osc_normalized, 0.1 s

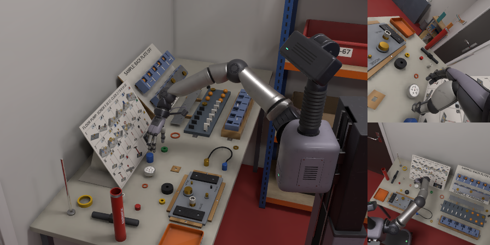R 557 -264 132, -1 1 -100, 49 87 0, 58, tips 13 4 105, 20 75 106, 5 75 105, -8 34 56. Base. Camera 400 1149 1126, 3 -85 -53, -100 -4 0

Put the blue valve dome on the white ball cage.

[0.056, -0.083, -0.044, -0.005, -0.001, -0.114, -0.45, 0.000, 0.000, 0.000, 0.000, 0.000, 0.000, 0.000, 0.000, 0.000, 0.000, 0.000, 0.000, 0.000, 0.000, 0.000]
